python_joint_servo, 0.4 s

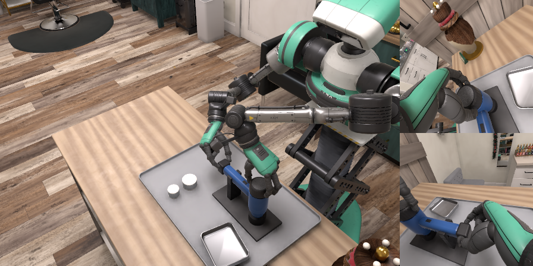R joints 37 33 -24 111 -127 66 -127, 542 -64 135, -1 69 -72, 100 1 -1, 19, tips 15 23 124, 15 68 125, 6 45 63, -10 43 56, -22 42 51. L joints 118 10 -115 68 99 -112 148, 543 110 177, 0 0 -100, 15 -99 0, 54, tips 15 -12 125, 24 -80 125, 6 -81 126, -10 -43 56, -22 -42 51. Torso joints 252. Base. Camera 1016 555 957, -40 -63 -66, -81 58 -6
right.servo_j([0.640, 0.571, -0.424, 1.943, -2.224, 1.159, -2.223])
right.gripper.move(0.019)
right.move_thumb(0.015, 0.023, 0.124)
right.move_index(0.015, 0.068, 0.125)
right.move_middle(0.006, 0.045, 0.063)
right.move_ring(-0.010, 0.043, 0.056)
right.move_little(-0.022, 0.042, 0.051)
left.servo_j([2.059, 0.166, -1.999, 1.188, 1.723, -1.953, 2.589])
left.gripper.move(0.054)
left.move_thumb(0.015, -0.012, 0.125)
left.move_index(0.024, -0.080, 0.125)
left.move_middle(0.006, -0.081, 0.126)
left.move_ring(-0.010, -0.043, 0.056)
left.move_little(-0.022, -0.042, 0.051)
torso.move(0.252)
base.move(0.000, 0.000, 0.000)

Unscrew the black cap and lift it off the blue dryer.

right.servo_j([0.640, 0.571, -0.423, 1.941, -2.221, 1.160, -2.225])
right.gripper.move(0.004)
right.move_thumb(0.016, 0.042, 0.119)
right.move_index(0.017, 0.051, 0.120)
right.move_ring(-0.011, 0.043, 0.056)
right.move_little(-0.021, 0.041, 0.051)
left.servo_j([2.034, 0.145, -1.989, 1.117, 1.758, -1.986, 2.653])
left.gripper.move(0.062)
left.move_thumb(0.016, -0.007, 0.124)
left.move_index(0.024, -0.086, 0.125)
left.move_middle(0.006, -0.086, 0.125)
